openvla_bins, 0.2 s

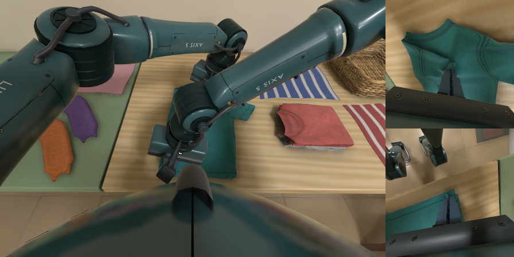R -59 91 441, -30 59 75, -95 -24 -20, 3. L 31 -78 566, -25 61 75, 87 49 -10, 3. Base. Head 0 52. Camera 428, 0 -62 -79

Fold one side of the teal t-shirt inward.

128 128 129 128 127 129 13 128 129 129 128 129 130 0 128 128 128 128 128
